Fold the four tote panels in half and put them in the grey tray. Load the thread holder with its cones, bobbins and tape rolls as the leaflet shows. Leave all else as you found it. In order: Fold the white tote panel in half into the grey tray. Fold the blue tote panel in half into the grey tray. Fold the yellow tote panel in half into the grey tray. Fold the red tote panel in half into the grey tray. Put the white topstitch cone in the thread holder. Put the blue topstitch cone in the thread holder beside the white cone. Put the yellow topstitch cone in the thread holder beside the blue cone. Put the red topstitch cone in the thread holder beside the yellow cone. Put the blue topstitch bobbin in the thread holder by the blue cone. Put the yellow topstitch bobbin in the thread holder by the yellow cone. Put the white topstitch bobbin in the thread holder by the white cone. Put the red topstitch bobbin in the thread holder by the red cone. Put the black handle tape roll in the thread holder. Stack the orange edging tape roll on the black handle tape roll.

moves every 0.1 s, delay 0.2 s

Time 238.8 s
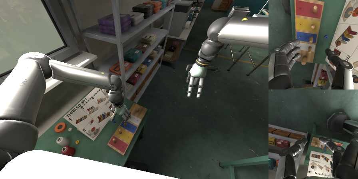C548 R582606356501600503483503401034t500473645i523603629m500525647r477602630e608517286 L470659328500600501408500540067t500541645i523456647m500456647r477456647e406553324

L463500471499492500500
L462501472499492501500
L463500473500492501500
L463500474500492500500
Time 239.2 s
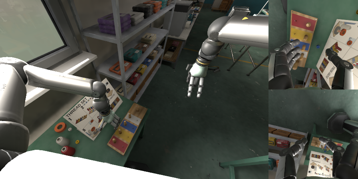C548 R582605356501600503483503401034t500473645i523603629m500525647r477602630e608517286 L454658316500600500404500529075t500547645i523454647m500454647r477454647e389554315

L463501475500492500500
L463501475500491500500
L462501475500490501500e466500457
L460501473500488501500e465503447
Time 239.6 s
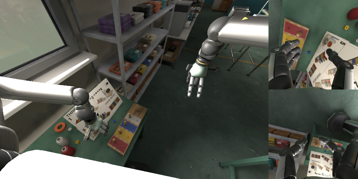C548 R582605356501600503483503401034t500473645i523603629m500525647r477602630e608517286 L438659305500600500401500516076t500548645i523454647m500454647r477454647e372555298

L458502471500487500500
L455503470500486500500
L455502471500486501500
L455504474500486501500
